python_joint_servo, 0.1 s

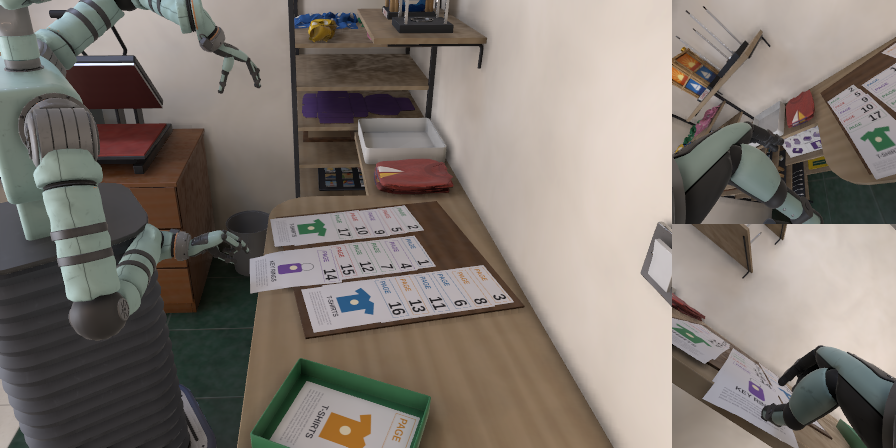R joints -6 32 -56 120 74 106 -113, 323 -213 49, 68 -24 -69, 56 -45 70, 18, tips 13 18 105, 13 61 106, 5 37 62. L joints 115 49 -86 109 107 -92 114, 465 39 366, 0 0 -100, -100 0 0, 81, tips 13 10 103, 18 -89 104, 3 -90 105. Torso joints 344. Base. Camera -56 -1208 722, 47 73 -49, 84 -54 0
right.servo_j([-0.105, 0.562, -0.986, 2.102, 1.297, 1.846, -1.966])
right.gripper.move(0.018)
right.move_thumb(0.013, 0.018, 0.105)
right.move_index(0.013, 0.061, 0.106)
right.move_middle(0.005, 0.037, 0.062)
left.servo_j([2.003, 0.863, -1.502, 1.900, 1.860, -1.607, 1.994])
left.gripper.move(0.081)
left.move_thumb(0.013, 0.010, 0.103)
left.move_index(0.018, -0.089, 0.104)
left.move_middle(0.003, -0.090, 0.105)
torso.move(0.344)
base.move(0.000, 0.000, 0.000)

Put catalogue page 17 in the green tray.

right.servo_j([-0.052, 0.487, -0.977, 2.060, 1.309, 1.831, -2.008])
right.gripper.move(0.023)
right.move_thumb(0.012, 0.015, 0.104)
right.move_index(0.012, 0.064, 0.106)
right.move_middle(0.005, 0.037, 0.063)
left.servo_j([2.000, 0.860, -1.502, 1.892, 1.858, -1.605, 1.989])
